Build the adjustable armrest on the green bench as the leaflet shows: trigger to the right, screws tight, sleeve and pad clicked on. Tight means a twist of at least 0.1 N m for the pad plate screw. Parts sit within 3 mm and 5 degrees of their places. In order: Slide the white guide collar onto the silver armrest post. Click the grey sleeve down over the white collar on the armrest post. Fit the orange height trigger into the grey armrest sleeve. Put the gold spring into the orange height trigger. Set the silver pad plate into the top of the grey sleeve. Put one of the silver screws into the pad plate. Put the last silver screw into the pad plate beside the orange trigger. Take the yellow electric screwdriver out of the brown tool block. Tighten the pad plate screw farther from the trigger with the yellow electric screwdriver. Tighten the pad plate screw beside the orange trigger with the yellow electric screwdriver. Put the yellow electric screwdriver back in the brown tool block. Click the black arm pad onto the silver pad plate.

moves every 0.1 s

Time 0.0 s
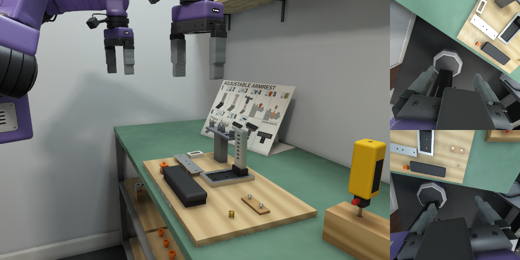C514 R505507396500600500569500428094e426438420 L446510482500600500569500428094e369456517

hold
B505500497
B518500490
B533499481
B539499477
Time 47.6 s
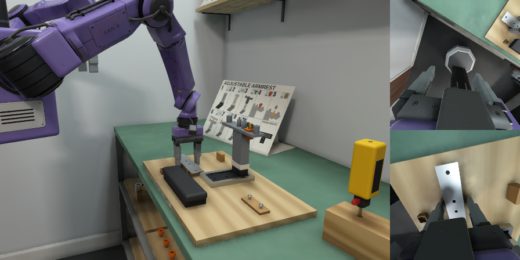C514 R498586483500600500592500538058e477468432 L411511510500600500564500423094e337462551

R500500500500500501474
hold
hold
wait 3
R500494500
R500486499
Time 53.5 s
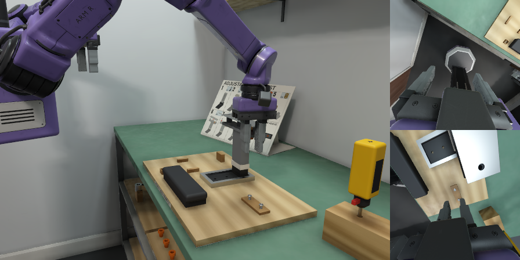C514 R540557422499600500598501521025e481459380 L411510510500600500564500423094e337462551

R500567493500507500500e520526508
R500559497500506499500e518524512
R500547499500505499500
R500528500
R500513501
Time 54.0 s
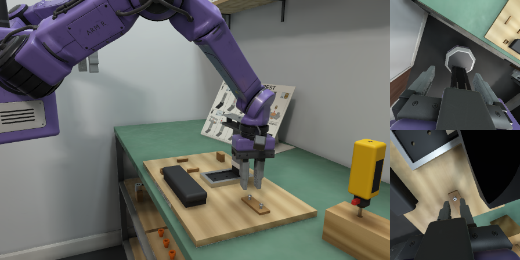C514 R539578421499600500599501513025e488468383 L411511510500600500564500423094e337462551

hold
R500500500
hold
hold
R500507501
R499513501
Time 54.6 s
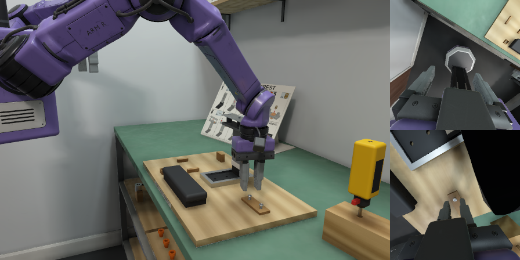C514 R540579421500600500599500513025e488469384 L411511510500600500564500423094e337462551

R499516501
R500515501
R500511500
R500507500
hold
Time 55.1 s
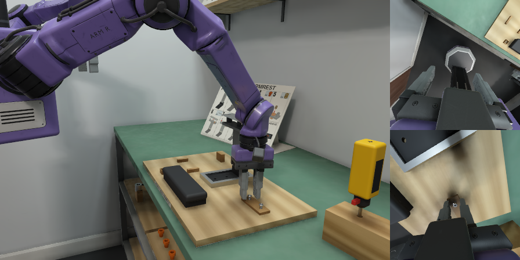C514 R539585421500600500599500513025e490472385 L411511510500600500564500423094e337462551

hold
hold
R500500500500500500482
hold
hold
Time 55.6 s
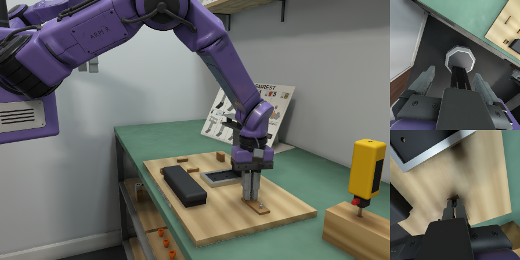C514 R539585421500600500599500513010e490472385 L411511510500600500564500423094e337462551

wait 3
R500493500
R500484500
R500469500
R499455501
R499442502
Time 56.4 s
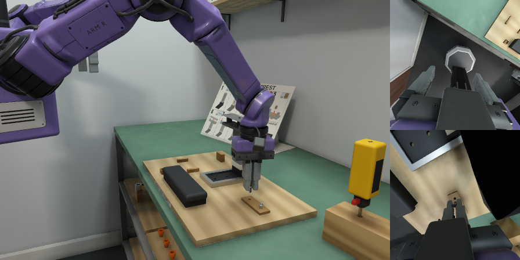C514 R540576421500600500599500513010e487467383 L411511510500600500564500423094e337462551

R499435505
R499432511e480474493
R498433519
R496436529
R495440538
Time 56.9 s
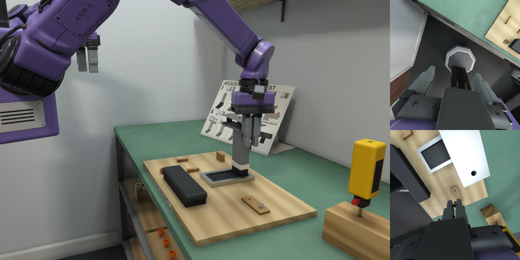C514 R539549427500600500599500513010e479456382 L411511510500600500564500423094e337462551

R493448547
R492456554
R491465560
R491472564
R490480567
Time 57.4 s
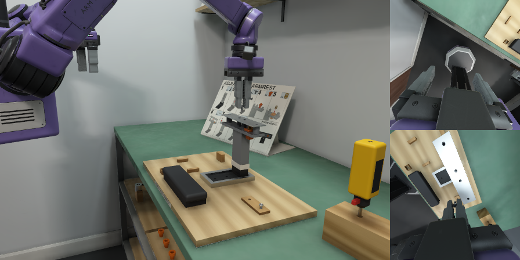C514 R536530450500600499599500513010e476451397 L411511510500600500564500423094e337462551

R490487569
R490501567501499500500
R491515562
R493528545
R496533527
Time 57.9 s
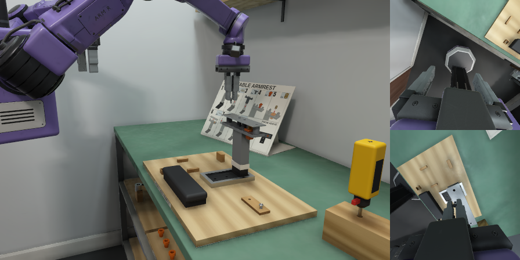C514 R532531477500600499599500514010e477456417 L410511510500600500564500423094e337462551

R499525511
R500514502
hold
hold
hold
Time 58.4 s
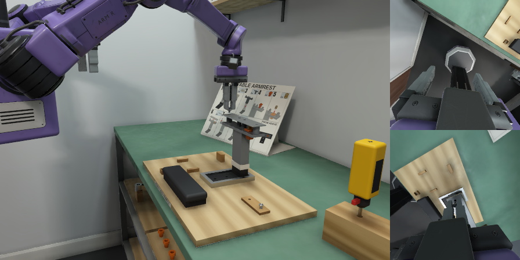C514 R531538479500600500599500514010e478459419 L411511510500600500564500423094e337462551

hold
R501502500
R501504500500500499500
R500506500
R500507500
R500507500
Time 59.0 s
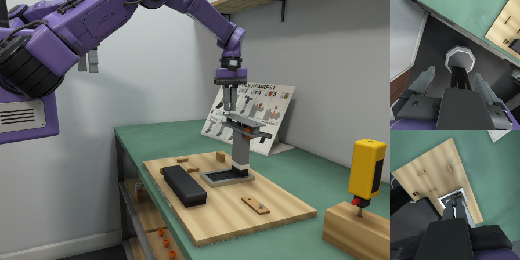C514 R532539479501600500599499514010e478459420 L411511510500600500564500423094e337462551

R500507500
R500505499
hold
R500501500
hold
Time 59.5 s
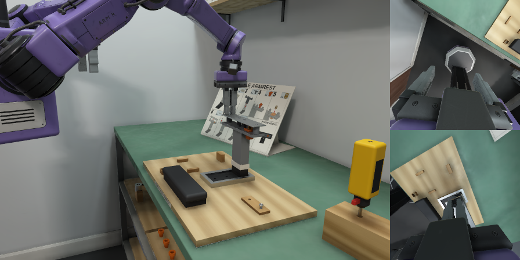C514 R532541479501600500599499514010e478460420 L411511510500600500564500423094e337462551

hold
hold
R500500500500500500512
hold
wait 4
R500495500
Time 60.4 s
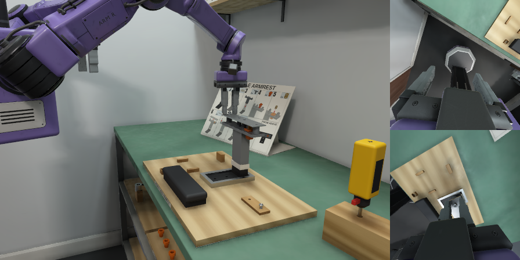C514 R532541479501600500599499514022e478460420 L411511510500600500564500423094e337462551

R500488499
R501475494
R502466487
R505466470e497484473
R508475454500500501503e499485462
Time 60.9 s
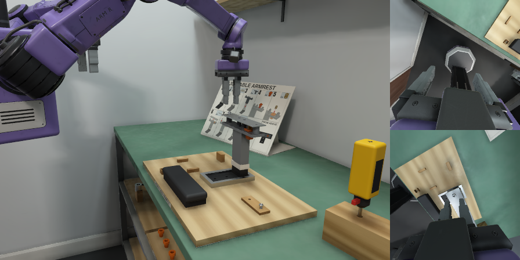C514 R532532475501600500599499514022e476455416 L411511510500600500564500423094e337462551

R511490442e501488456
R512502438e501492455
R512512437e502496456
R511517438e502499458
R511521439499500500500e502503459
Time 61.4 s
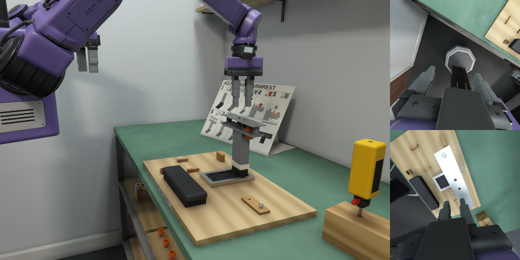C514 R537532450500600501599500514025e477452396 L411511510500600500564500423094e337462551

R511523440
R511527441
R510531443
R509537447
R508543453
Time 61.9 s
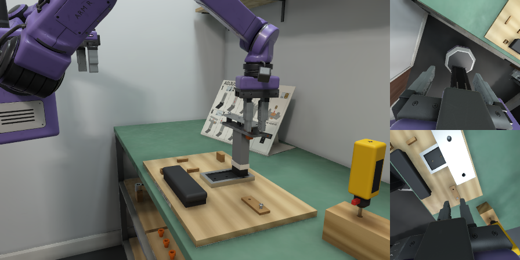C514 R542544425500600500599500514025e478456381 L411511510500600500564500423094e337463551

R507549460
R506555466499501500500
R504559474e516526492
R503559481
R502553489500500500500
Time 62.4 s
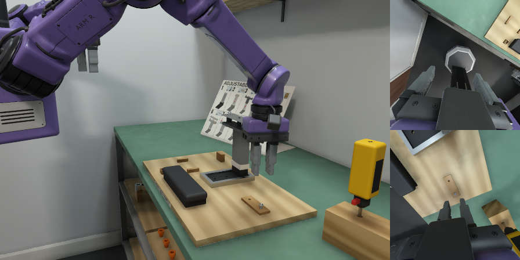C514 R544567411500600499599500513025e484466376 L411510510500600500564500423094e337462551

R501542494
R500526498
hold
hold
R500500500
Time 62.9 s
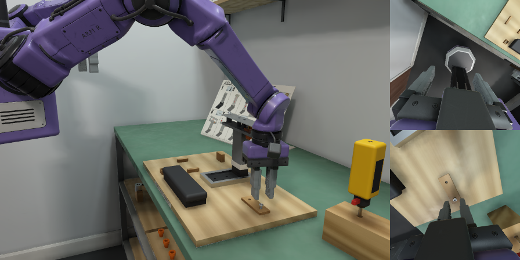C514 R544578409500600499599501514025e487471377 L411511510500600500564500423094e337462551

hold
hold
R500506501
R500512501
R499516501
R500515501
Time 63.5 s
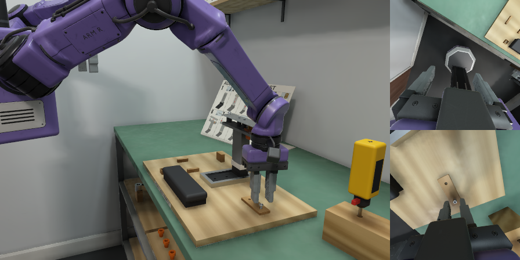C514 R544581410500600499599501513025e489473378 L411511510500600500564500423094e337462551

R500511500
R500507500501500500500
hold
hold
hold
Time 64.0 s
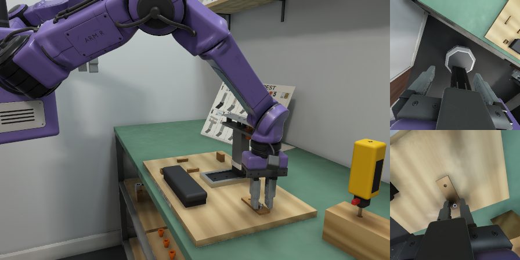C514 R544585410499600500599501514025e489475378 L411511510500600500564500423094e337462551

R500500500500500500482
hold
hold
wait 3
R500493500
R500485501500501500500
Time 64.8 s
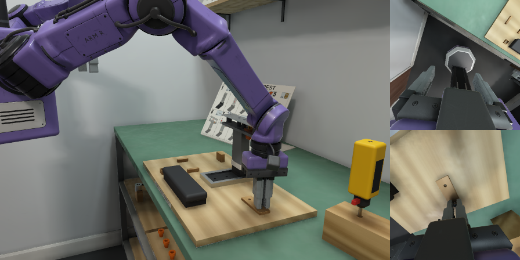C514 R544584410499600500599501514010e489475378 L411511510500600500564500423094e337462551

R500469503500507500500
R500456506500514500500
R501444513500520500500e485470505
R501439521499523500500e485469512
R502437530499524501500
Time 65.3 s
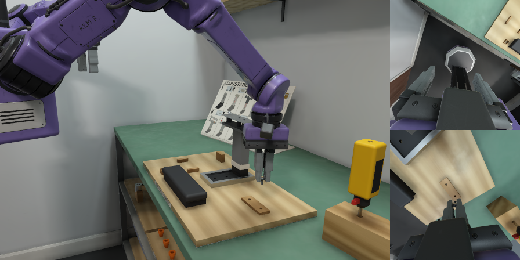C514 R545566413500600500600500494010e484464379 L411511510500600500564500423094e337462551

R503439536500525501500
R503442542500525501500
R503446546500525500500
R503450550500525500500
R503457551500524500500
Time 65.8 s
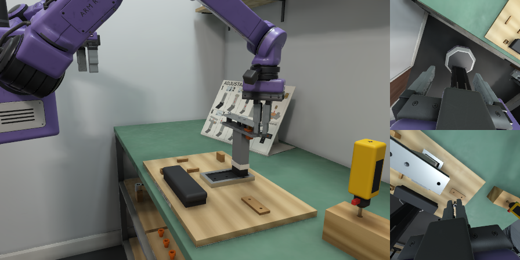C514 R546542431500600500591500458010e479454392 L411511510500600500564500423094e337462551

R502476545500520500500
R501495535500515500500
R501506520
R501505509
hold
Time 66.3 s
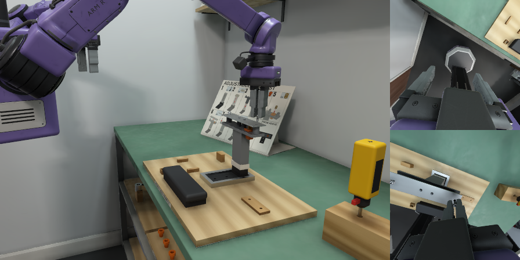C514 R547537444500600500580500440010e479455404 L411511510500600500564500423094e337462551

hold
hold
hold
R499503499
R498506499501501500500
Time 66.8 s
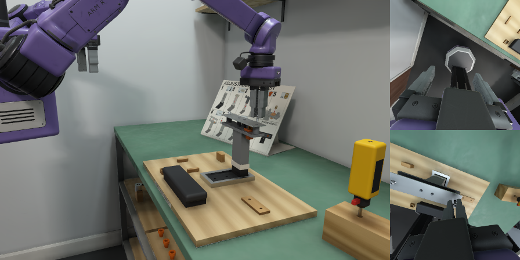C514 R547537444500600500580500440010e479455404 L411511510500600500564500423094e337462551

R498508499
R499507500
R499508500500500500500
R500508500
hold
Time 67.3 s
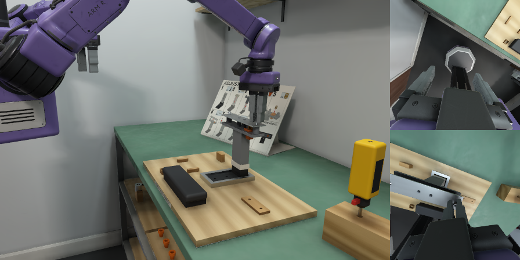C514 R546541444500600501580500440010e479455403 L411511510500600500564500423094e337462551

hold
hold
R500500500500500500512
hold
hold
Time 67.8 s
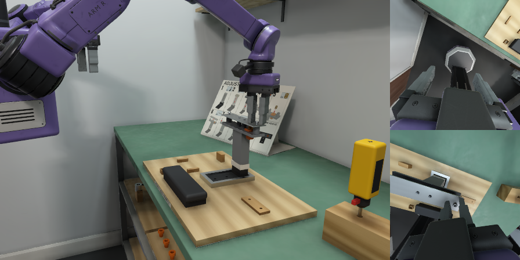C514 R546541444500600500580500440022e480455404 L411511510500600500564500423094e337462551

hold
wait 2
R500495500
R501490498
R509483488502502498500
R519479475505505496500
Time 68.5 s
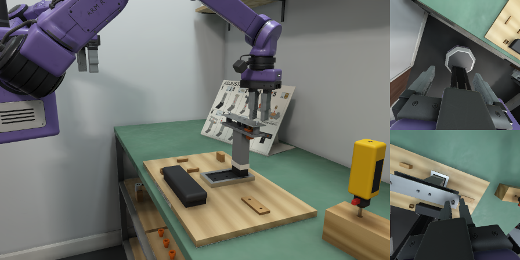C514 R548537442501600502579500439022e479454403 L411511510500600500564500423094e337462551

R529480460507508494500
R536484450508509493540
R540489445508510493540
R542492443508509493540
R542493443508510492515e507515466
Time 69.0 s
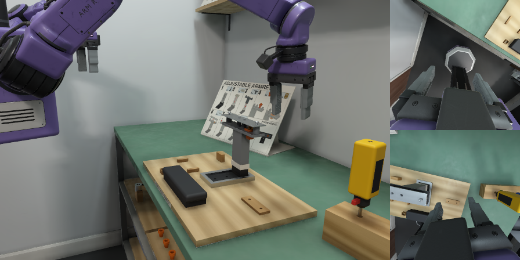C514 R564531421512599513570501429070e480456389 L411511510500600500564500423094e337462551

R542494443507510492500e508518468
R542494443507510491500e508521471
R543495442506510491500
R542498442506510491500
R541501444506509491500
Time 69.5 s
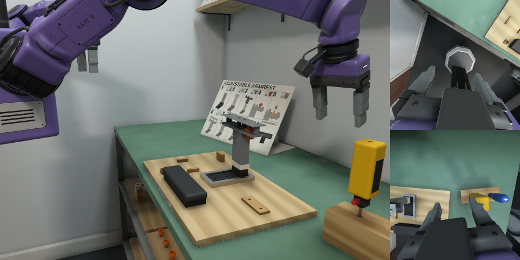C514 R582529396526595520559501420070e484465377 L411511510500600500564500423094e337463551

R535506452505508492500
R527510463504506493500
R516509478
hold
hold
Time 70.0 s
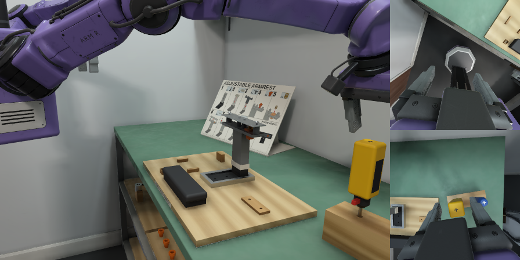C514 R590533384534591522554501416070e488475374 L411511510500600500564500423094e337463551

hold
hold
hold
R500507500
R500515501500500499500
R500530500
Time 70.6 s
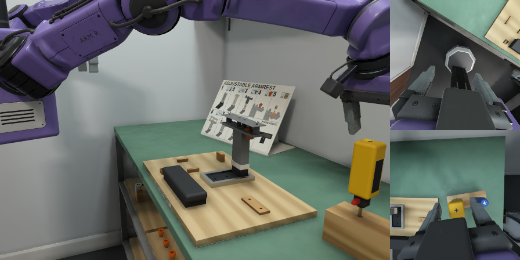C514 R590534384534591522554500416070e488475374 L411511510500600500564500423094e337463551

R500541500
R500546499
R500542500
R500529500
R500516500
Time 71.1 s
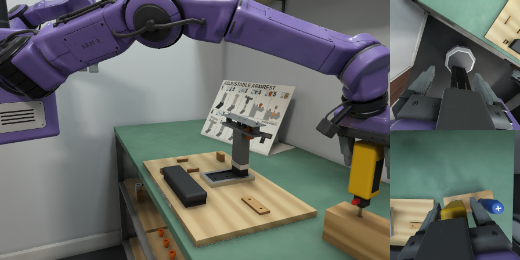C514 R590551384534591522554500416070e490480373 L411511510500600500564500423094e337463551

R500506500
hold
hold
R500500500500500500463
hold
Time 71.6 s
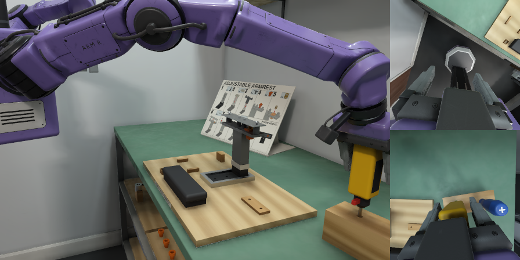C514 R590553384535591522554500416055e490481373 L411511510500600500564500423094e337463551

hold
hold
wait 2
R499484500
R499467500
R499447500
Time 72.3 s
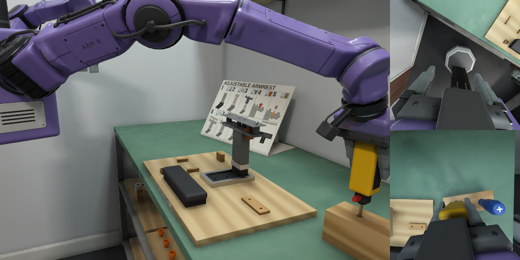C514 R591551384535591522554500416046e489479373 L411511510500600500564500423094e337463551

R497436502
R492434512
R486439524
R479450537
R473459546
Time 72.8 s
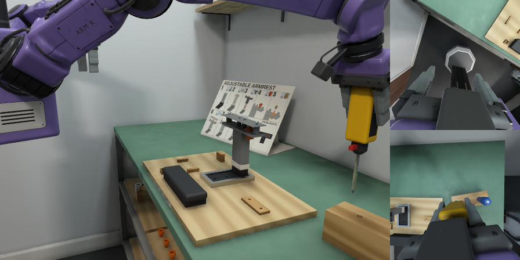C514 R588527389535591522554500416046e484467374 L411511510500600500564500423094e337463550

R469466553
R467471556
R466475557
R466477558500500501500e479471518
R466478558e480475520
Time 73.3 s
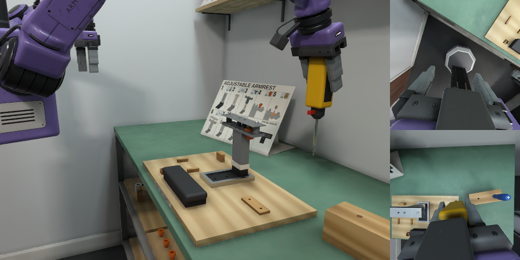C514 R575514411535591522554500416046e474452380 L411511510500600500564500423094e337462550

R466479559e481477522
R466479559
R466479559
R466479558
R466479558
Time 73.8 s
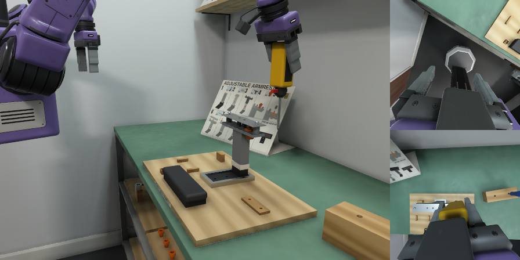C514 R560505438535591522554500416046e466443391 L411511510500600500564500423094e337462551

R466479558
R466480558
R466482558
R466484558
R466488558
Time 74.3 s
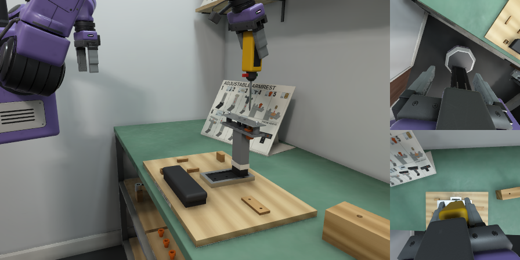C514 R546497463534591522554500416046e458438404 L411511510500600500564500423094e337462551

R467495556500500501500
R473506545
R481515532
R490514517
hold
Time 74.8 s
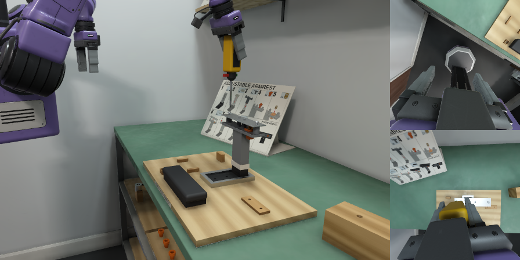C514 R536499481534592521554500416046e454439415 L411511510500600500564500423094e337462551

R498502501
hold
hold
hold
hold
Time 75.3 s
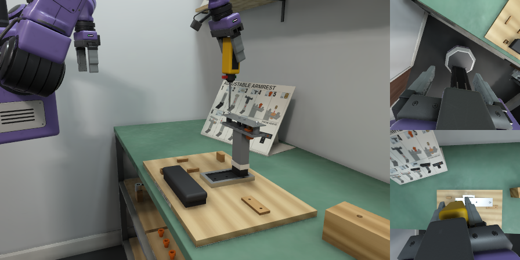C514 R535500482534592522554500416046e454439415 L411511510500600500564500423094e337462551

R499501498500500499500
R499503498501500499500
R499505498
R499505499
R500505499
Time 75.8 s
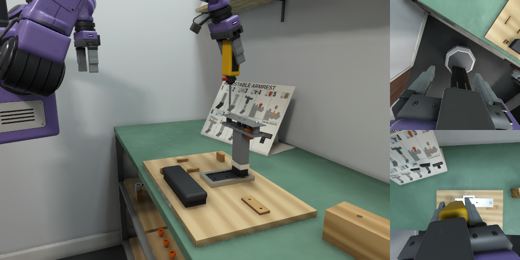C514 R535502481534591522554501416046e454438415 L411511510500600500564500423094e337462551

R500505499
R500504499
R500505498
R501505498
R502506497
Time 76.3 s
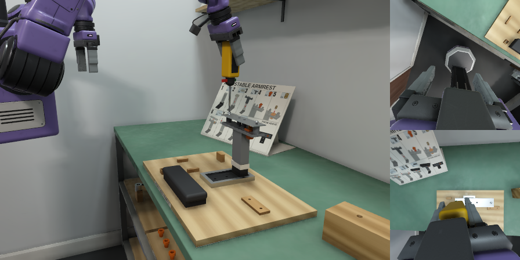C514 R535503481535591523554501416046e454438414 L410511510500600500564500423094e337462551

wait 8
R501506499
hold
hold
hold
R502507499
hold
hold
hold
